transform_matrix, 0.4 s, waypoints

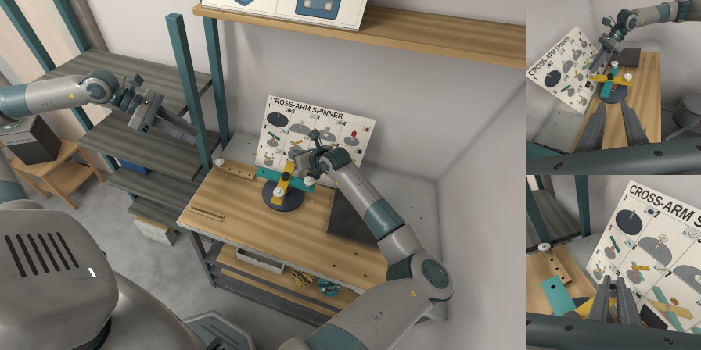R 767 -23 165, 47 64 -61, 80 -59 0, 12. L 535 222 329, 37 -70 -62, -88 -47 0, 28. Camera 119 -234 851, 56 29 -77, 48 -88 2
right matrix: 0.364 0.804 0.471 0.767 0.487 -0.595 0.639 -0.023 0.794 -0.004 -0.608 0.165; gripper: 0.012
left matrix: 0.290 -0.883 0.369 0.535 -0.543 -0.470 -0.696 0.222 0.788 0.001 -0.615 0.329; gripper: 0.028

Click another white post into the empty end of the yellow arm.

right matrix: 0.356 0.804 0.477 0.769 0.481 -0.595 0.644 -0.022 0.801 0.000 -0.598 0.160; gripper: 0.028
left matrix: 0.291 -0.882 0.370 0.535 -0.543 -0.470 -0.696 0.222 0.788 0.002 -0.616 0.328
